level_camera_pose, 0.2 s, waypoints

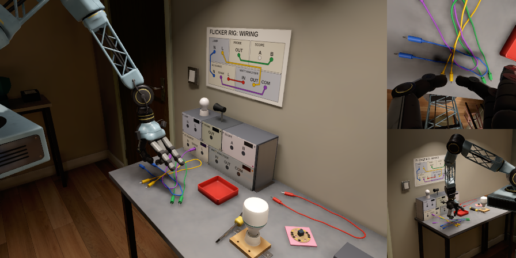R -159 540 944, 12 98 -12, 79 -17 -59, 17, tips 0 -21 158, 30 119 162, 0 19 160, -30 125 157. Base. Camera 620, 0 38 92, 100 1 0
R460635486512598488579483441017t500500500i500500500m500500500r500500500 B500500500

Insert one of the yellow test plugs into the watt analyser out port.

R459635484511598486568482429017i500506494
